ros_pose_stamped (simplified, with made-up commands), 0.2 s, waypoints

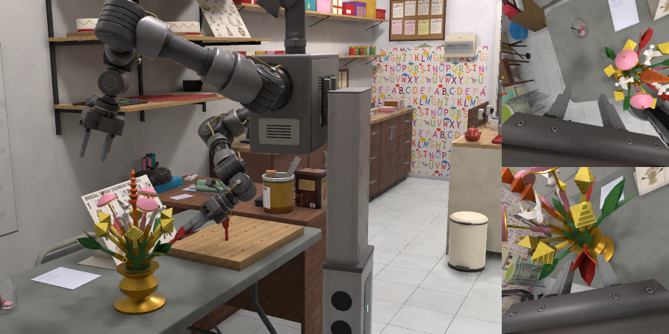R 359 115 238, 72 40 -57, 17 -90 -41, 42. L 534 343 498, 29 17 -94, -57 -76 -31, 51. Base. Camera -448 1703 769, 35 -92 -19, -94 -35 -2
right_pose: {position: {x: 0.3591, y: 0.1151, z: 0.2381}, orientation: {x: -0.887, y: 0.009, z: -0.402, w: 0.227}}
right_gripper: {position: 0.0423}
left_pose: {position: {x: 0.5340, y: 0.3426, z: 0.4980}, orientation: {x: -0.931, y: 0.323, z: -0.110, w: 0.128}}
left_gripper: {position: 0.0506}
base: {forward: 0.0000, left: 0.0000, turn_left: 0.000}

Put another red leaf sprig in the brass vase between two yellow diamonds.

right_pose: {position: {x: 0.3630, y: 0.1172, z: 0.2350}, orientation: {x: -0.887, y: 0.008, z: -0.402, w: 0.227}}
right_gripper: {position: 0.0325}
left_pose: {position: {x: 0.5340, y: 0.3426, z: 0.4981}, orientation: {x: -0.931, y: 0.323, z: -0.110, w: 0.128}}
